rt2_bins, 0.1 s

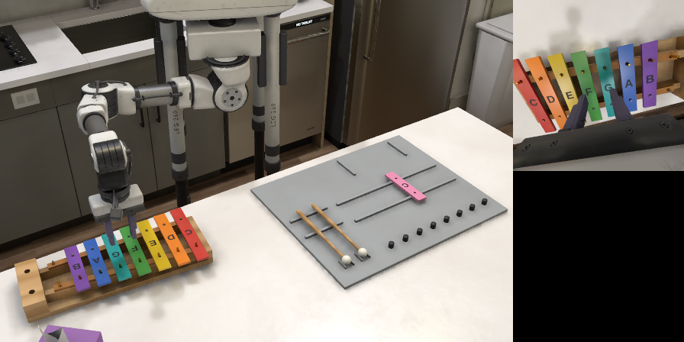R 692 -294 115, 1 -1 -100, 31 -95 1, 40. Base. Camera 1745 -129 1041, -80 11 -59, 14 99 0

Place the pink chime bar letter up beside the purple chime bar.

0 124 146 128 128 128 128 162 128 128 128
